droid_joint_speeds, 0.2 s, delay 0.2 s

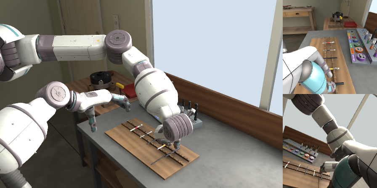R joints 93 34 -73 126 -134 53 -134, 578 161 283, 12 38 -92, 58 72 37, 119, tips 21 -14 152, 30 130 154, 6 130 154. L joints 115 29 -122 70 -84 102 34, 759 353 70, 18 44 -88, 97 -25 7, 4, tips 21 -40 153, 24 -75 155, 9 -54 92. Torso joints 476. Base. Camera 1068 -556 790, -40 81 -44, 91 42 -5

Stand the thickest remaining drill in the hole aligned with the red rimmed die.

[0.00, 0.00, 0.00, -0.01, 0.01, -0.01, -0.01, 0.00, 0.000, 0.000, 0.000, 0.000, 0.000, 0.000, 0.000, 0.000, 0.000, -0.01, -0.01, 0.00, -0.04, 0.01, 0.01, -0.03, 0.97, 0.000, 0.000, 0.000, 0.000, 0.000, 0.000, 0.000, 0.000, 0.000, 0.000, 0.000, 0.000, 0.00]
